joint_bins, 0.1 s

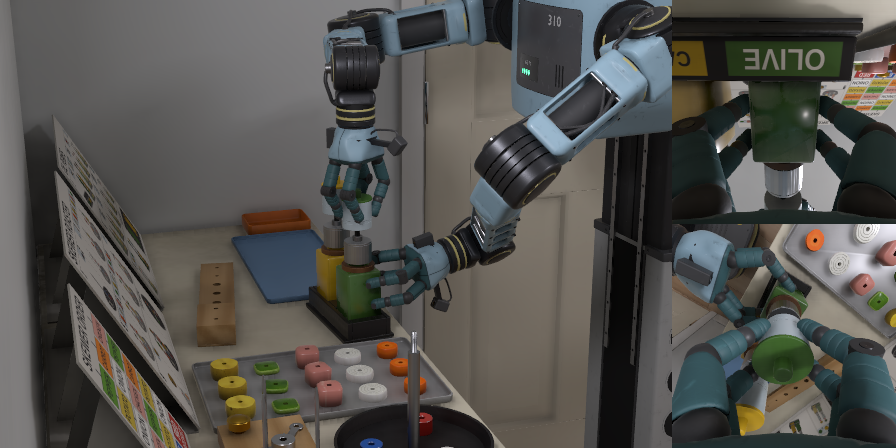R joints 82 11 -86 85 82 -92 43, 458 22 1023, 0 0 -100, 86 51 0, 21, tips 19 -18 129, 19 18 129, -19 19 130, -19 -20 130. L joints 62 7 -132 98 -16 -103 40, 440 22 895, 97 1 -22, 0 100 0, 49, tips 18 33 130, 19 -32 131, -19 -32 131, -19 33 131. Torso joints 788. Base. Camera 1055 1568 1521, -33 -90 -30, -94 35 -2

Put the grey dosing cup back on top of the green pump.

128 128 128 128 128 128 128 14 129 121 131 127 139 136 127 139 136 127 117 137 128 128 128 128 128 128 128 78 128 136 131 128 115 136 128 115 136 128 141 136 128 128 128 128
